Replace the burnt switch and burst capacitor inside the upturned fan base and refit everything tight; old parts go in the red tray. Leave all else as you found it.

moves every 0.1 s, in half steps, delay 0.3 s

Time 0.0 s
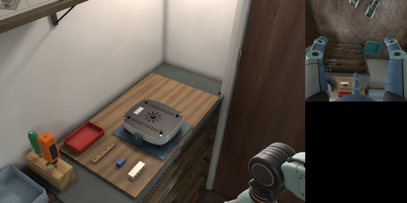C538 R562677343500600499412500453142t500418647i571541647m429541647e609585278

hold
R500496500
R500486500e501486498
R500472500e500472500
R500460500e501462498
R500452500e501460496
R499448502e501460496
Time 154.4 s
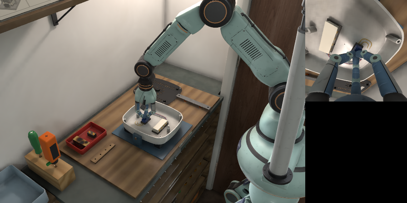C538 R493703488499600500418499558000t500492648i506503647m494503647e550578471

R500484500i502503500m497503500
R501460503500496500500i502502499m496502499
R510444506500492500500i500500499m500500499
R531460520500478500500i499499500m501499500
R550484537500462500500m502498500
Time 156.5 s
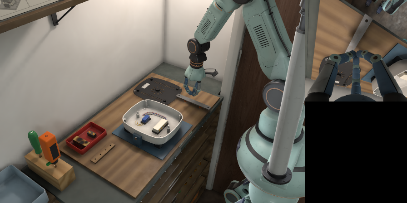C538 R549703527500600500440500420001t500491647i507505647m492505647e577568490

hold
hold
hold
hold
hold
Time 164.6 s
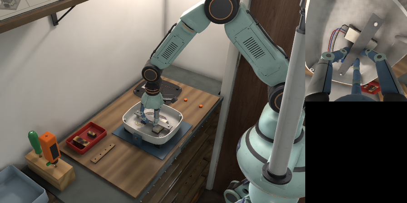C538 R500704481499600499443499418028t500474649i517511650m483511650e553574468

Rt500495498i506499499m494500499
Rt500495498i507498499m494499499
R502502501t500491499i507497499m494499499
Rt500488501i507497499m494500499
Rt500487501i507497499m495500499
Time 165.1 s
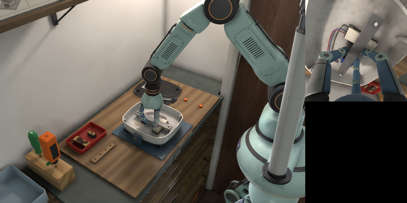C538 R500704481499600499443499418034t500469648i518511648m479512649e553574468

R502500501i508496499m496501499
Ri508497500m498501499
Ri509497501m501500498
Ri509498502m503499499
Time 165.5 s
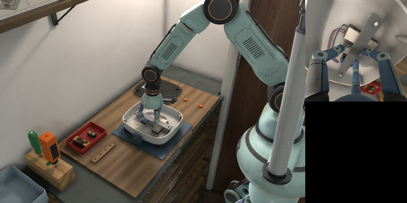C538 R500705481499600499443499418045t500456648i519511646m478512647e553574468

Ri508497502m505498499
Ri506496502m503499501
R503498497t500505495i512505498m486508501
R500494494t500511491i508505487m481510501
R497486490t500512486
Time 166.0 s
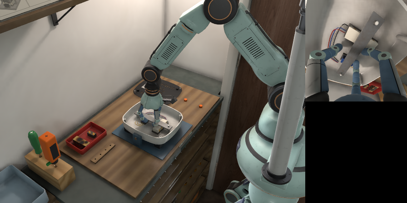C538 R500705481499600500443499418046t500453648i520511646m480512646e553574468

R497470492t500511489i501501491m491504499
R500456500t500508493i494497497m497502499
R508460514500498500500t500505498i495497499
R521472529500492500500i495498500
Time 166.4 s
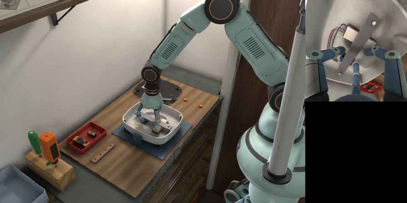C538 R500702480499600500443499418054t500466636i526515634m464521647e555573467

R538486551500486500500t500502500i496498500
R552496570500482500500t500503500
R564502585501478498500t500504500
R572502597503476499500t500504500
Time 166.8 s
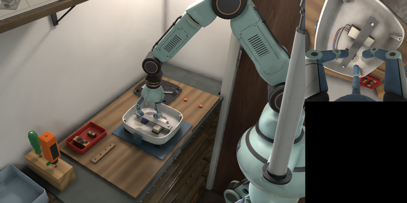C538 R501695483499600500445499417048t500472633i521512633m462522646e559569467

R575502600503474499500t500503500
R574502597501474498500t500505499i496498498m506496499
R576502598501474498500t500513494i486492491m523486493
R574502597503474499500t500501500i501500500m508495487
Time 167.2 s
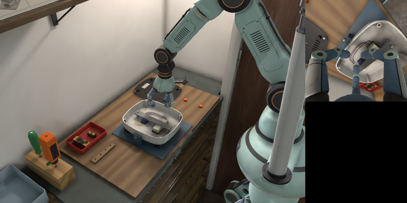C538 R515695500499600499459499409043t500476633i518511633m462522646e566567474

R568506591503476499500t500496502m503498488
R560514579503480497500m499501493
R547538561503484497500t500498500i501501500m507496496
R534560545501488498500t500508494i487493492m519489490
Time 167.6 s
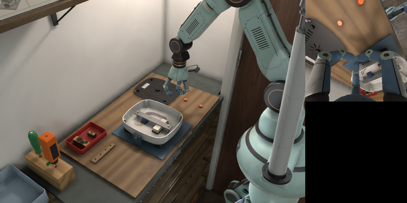C538 R533696523499600499479499402023t500483631i513507630m477513637e574567486

R518562524500492500500t500499500i501501501m503498500
R507550509t500497502m499501503
R500530500
R500514500
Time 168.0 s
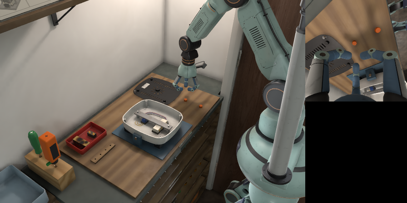C538 R542705535500600499490499401014t500484629i511506628m486508628e573573495

R500504500
hold
hold
hold
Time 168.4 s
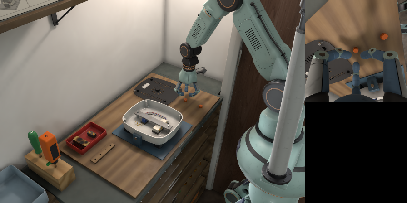C538 R542711536500600499491499400026t500479633i518510632m482510633e571576498

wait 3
R498518499
R498536499501500498500
R498542499
R499536502502500501500
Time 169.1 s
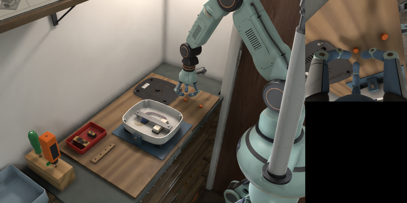C538 R542712536500600500491500400026t500479633i518510633m482510633e570577498

R500528500
R500520500
R500510500
hold
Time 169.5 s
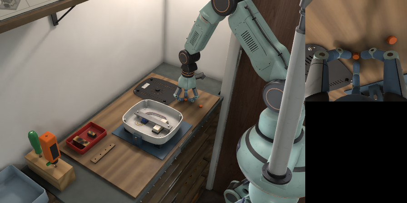C538 R542720536500600500491500400026t500479633i518510633m482510633e567582501

hold
Rt500506500i496498500m504497500
hold
Rt500505500i496498500
Rt500504500i496498500m504498500
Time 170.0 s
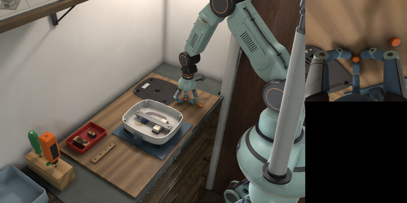C538 R542721536500600500491500400024t500480633i518510632m483510633e567582502

Rt500504500i496498500m504498500
Rt500504500i496498500m504498500
Rt500500499i498499499m502499499
R500502500t500502497i495497496m505497496
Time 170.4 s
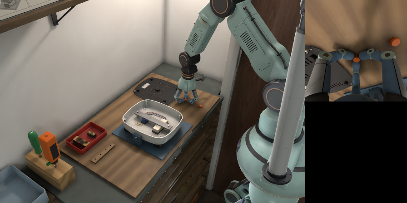C538 R542721536500600500491500400014t500486633i514508633m486508633e567582502

Rt500504496i493496494m508496494
Ri494496495m507496495
Rm506497496
Ri494497497
hold
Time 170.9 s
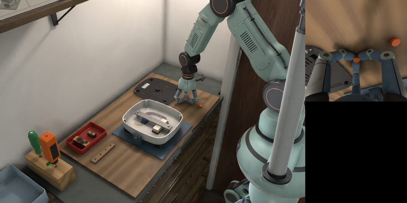C538 R542721536500600500491500400012t500487632i513507632m487507632e567582502

hold
hold
hold
R500492500
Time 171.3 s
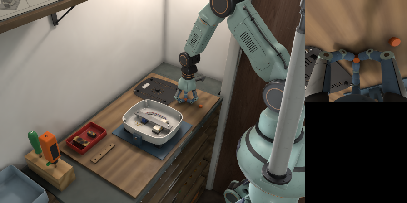C538 R542721536500600500491500400012t500487631i513507632m488507632e567582502

R500480500
R500460500
R500436500
R499418497
R494414493
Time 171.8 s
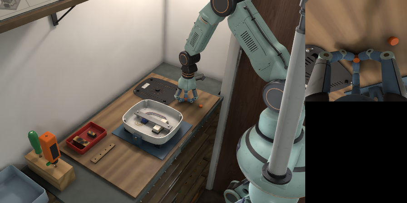C538 R542718536500600501491501400012t500487631i513507632m488507632e568579500

R478428485
R456448470
R436470456
R421488444
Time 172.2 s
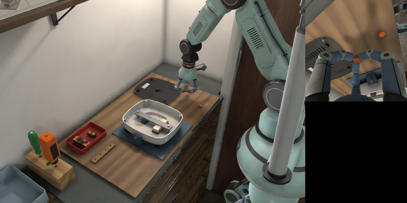C538 R541701535500600501491501400012t500487631i513507632m488507632e574570491

R409500435
R403502430
R397500428
R399502429
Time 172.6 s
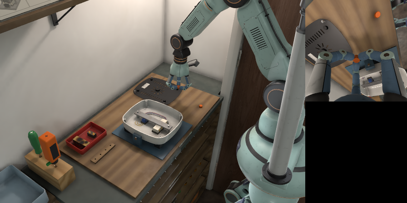C538 R527696525501600501491501400012t500487631i513507632m488507632e568569484

R400502427
R403502428
R409502435
R428504448
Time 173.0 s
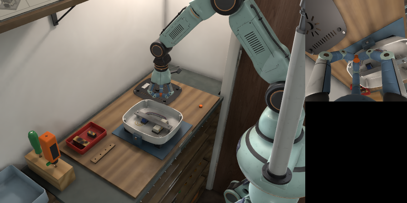C538 R505696509501600501491501400012t500487631i513507632m488507632e558574478

R450512463
R472524478
R487526490
R493518495
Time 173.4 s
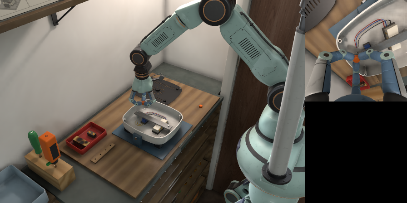C538 R487697497501600501491501400012t500487631i513507632m488507632e549580473

hold
hold
hold
hold
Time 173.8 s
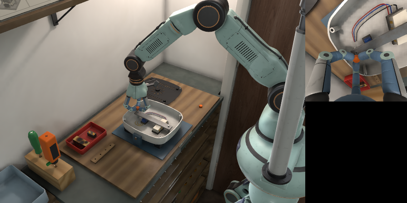C538 R484701495501600501491501400012t500487631i513507632m488507632e547583473

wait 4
R499506502
R501510503
R502512501
R500512500
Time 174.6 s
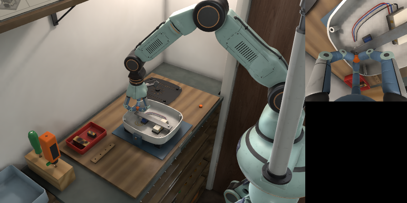C538 R484701495500600501491501400012t500487631i513507632m488507632e546583473

R500512500
R500512500t500503499i493498496m505496497
R500508500
hold
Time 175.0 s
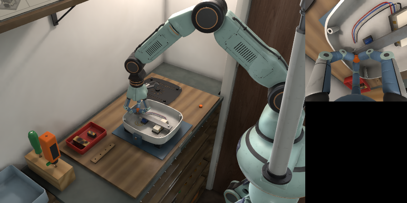C538 R484704495501600501491501400012t500487631i513507632m488507632e545584474

hold
Rt500502498i496497497m505498497
Rt500501499i499499499m502499499
Rt500499500i501501500m499501500
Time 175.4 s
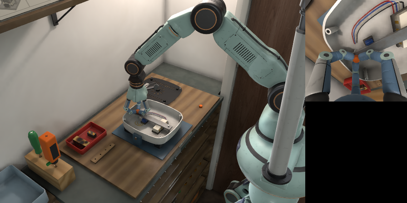C538 R484705495500600501491501400012t500486632i512508631m487506632e545585474

Rt500497500i503502500m497501500
Rt500496500i503502500m496502500
hold
Rt500498500
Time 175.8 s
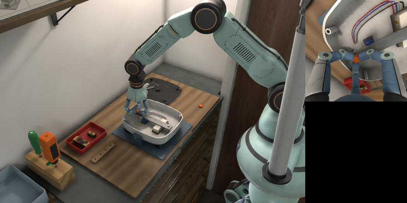C538 R484705495500600501491501400016t500485632i514509632m485507632e545585474

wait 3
Rm498501500
hold
R500498500
R498484499497500501500
R499472497m498500501
R500478500t500499500m500500501
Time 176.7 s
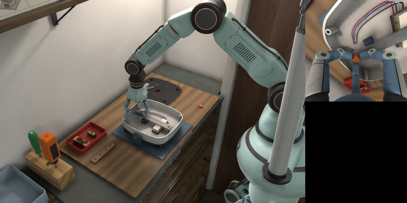C538 R484705495500600501491501400022t500481632i516510632m483509632e545584474

Ri501500500
R500500500i501500501m501500500
hold
Rt500504501i497498501m505498500
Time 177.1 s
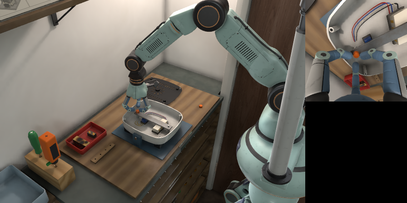C538 R484701495500600500491500400023t500481632i516510632m481509633e547582474

Ri496497500
Rt500504500i496497500m505498500
Rt500504500i496497500m505498500
Rt500504500i496497500m505498500
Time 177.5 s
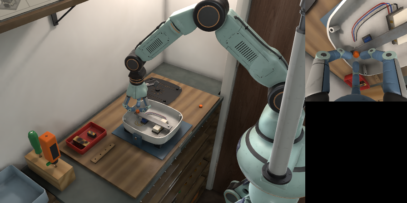C538 R484701495500600500491500400017t500483633i515509633m485508633e547582474

Rt500504500i495497500m505498500
Rt500505500i495498500m505497500
Rt500505500i495498500m504497500
Rt500505500i495497500m504497500
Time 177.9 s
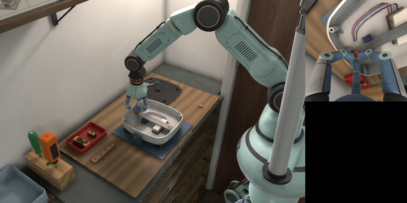C538 R484701495500600500491500400008t500488633i510506633m490506633e547582474

Rt500501500i498499499m502499499
Rt500503498i496497497m505497497
Rt500504497i495497496m505497496
hold
hold
Rt500503498
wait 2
R501508498
R501516498
R501520498
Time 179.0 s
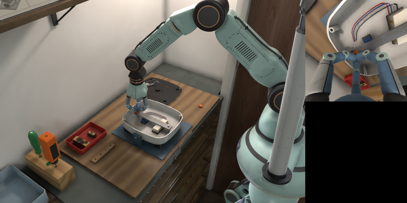C538 R484701495500600500491500400000t500493633i507503634m493504634e547582474

R500524500
R500532500t500507496i490495493m510494493
R500538500t500516489i479489481m521488481
R499538502t500522481i471484467m529484467
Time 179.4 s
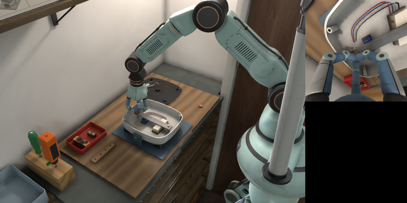C538 R484703494499600500491500400000t500493632i507503632m493504632e546583474

R499536502t500523480i470484466m529483466
Rt500522481
hold
hold
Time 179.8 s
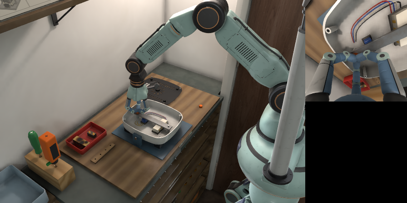C538 R484703494499600500491500400000t500495630i507503630m495504630e546584474

R499510502t500519484i472485471m526484471
R499484502t500506493i486492487m512492487
R505462504501504498500t500490500i504503499m494503499
R517448507500508500500t500485502i512508502m486507502
R540464513500514500500
R560486523500524500500i508505502
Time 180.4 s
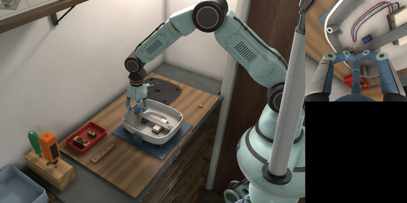C538 R484700495500600500490500401000t500492629i507503630m494503630e548581473

R585498535500534500500
R606500541500542500500m499501500
R618500544501546498500
R617502546499546497500
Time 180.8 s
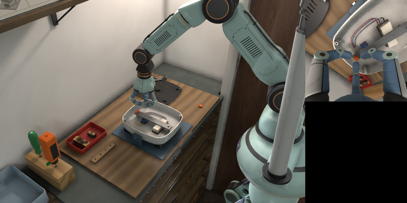C538 R497695499499600500473500404025t500479633i517510633m482510633e556574475

R617502546499546497500
R617502546501546498500
R617502546501548498500
R617502546501546498500
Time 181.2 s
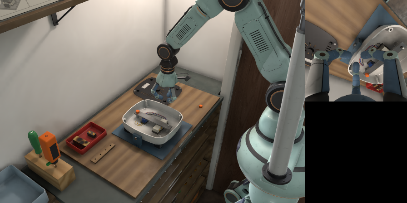C538 R522695509500600500442499419025t500479633i518510632m482510633e569566478

R608504542501542498500
R597512538501538498500
R576538530501532498500
R554560521501522498500
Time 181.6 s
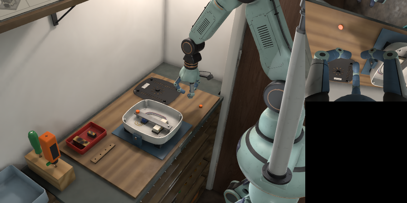C538 R547696518500600500418500443025t500479633i518510632m482510633e580562481

R530564512501512498500
R511552504
R502532501
R500514500
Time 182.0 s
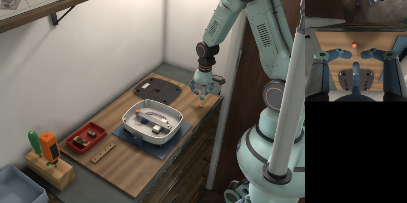C538 R560706522500600500409500458025t500479633i518510632m482510633e580566490

hold
R500502500
hold
hold
